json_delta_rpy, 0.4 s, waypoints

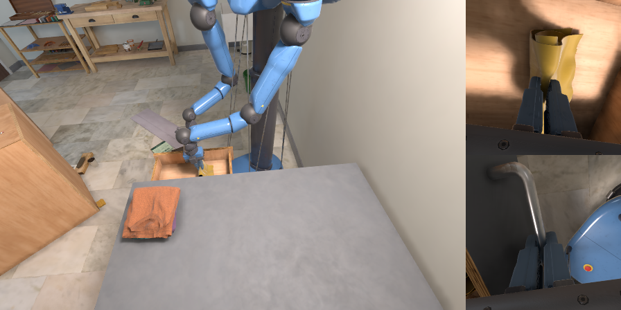R 330 -203 724, 31 25 -92, -72 -57 -40, 10. L 426 -71 774, -9 13 -99, -61 78 16, 10. Base. Camera 893 529 1643, -53 -42 -73, -57 82 -6

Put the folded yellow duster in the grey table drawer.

{"right": {"position": {"x": -2.4, "y": 2.3, "z": -3.3}, "rotation": {"roll": 1.0, "pitch": 0.9, "yaw": -1.7}, "grip": 0.00}, "left": {"position": {"x": 12.0, "y": -15.6, "z": -18.1}, "rotation": {"roll": -0.6, "pitch": -0.5, "yaw": 0.0}, "grip": 0.05}, "base": {"forward": -0.1, "left": 0.0, "turn_left": 0.0}}
